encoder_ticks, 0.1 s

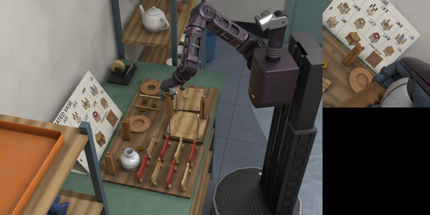R joints 132 14 -129 110 86 -66 113, 498 -35 252, -2 0 -100, 92 -38 -2, 19, tips 12 23 104, 20 55 105, 5 55 105, -8 36 47, -18 35 43. Torso joints 681. Base. Camera 649 1368 1468, -6 -74 -67, -99 12 -4
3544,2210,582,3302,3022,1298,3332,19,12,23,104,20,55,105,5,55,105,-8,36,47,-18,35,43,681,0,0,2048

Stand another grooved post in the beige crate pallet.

3515,2200,560,3326,2965,1312,3397,5,13,32,102,19,50,103,5,50,103,-8,36,47,-18,34,44,681,0,0,2048
